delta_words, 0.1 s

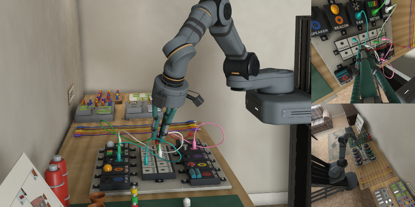R -3 397 1345, -22 92 34, -50 -40 77, 15. Camera 515, -1 21 98, 100 3 0

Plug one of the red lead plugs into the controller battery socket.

R right 6 down 27 near 8 tipaway 0 close 15
